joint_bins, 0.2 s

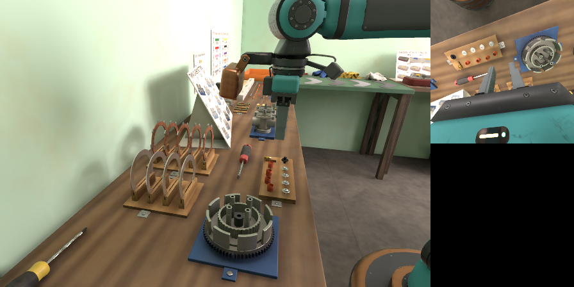R joints -22 -4 95 0 88 18, 581 208 182, 0 1 -100, -6 100 1, 30. Camera 532 744 371, 32 -86 -39, -93 -36 1

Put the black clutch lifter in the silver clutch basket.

145 122 142 128 119 107 70
